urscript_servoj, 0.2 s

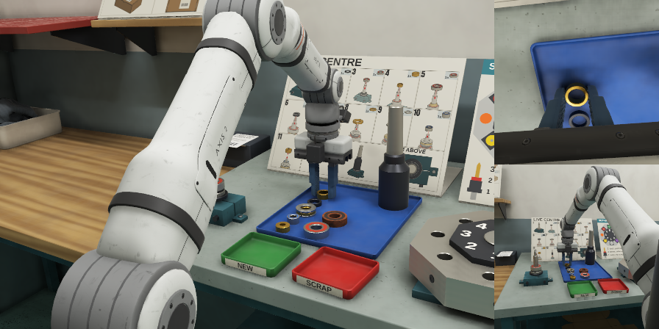R joints -12 46 74 0 60 9, 700 137 19, 0 0 -100, 5 -100 0, 28. Torso joints 425. Base. Camera -218 -379 446, 75 58 -32, 60 -80 -6
servoj([-0.2106, 0.8073, 1.2858, -0.0006, 1.0478, 0.1572])
rq_move(191)
set_torso([0.425])
set_base([0.000, 0.000, 0.0000])

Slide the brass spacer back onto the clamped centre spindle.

servoj([-0.2168, 0.7718, 1.2805, 0.0004, 1.0879, 0.1629])
rq_move(255)
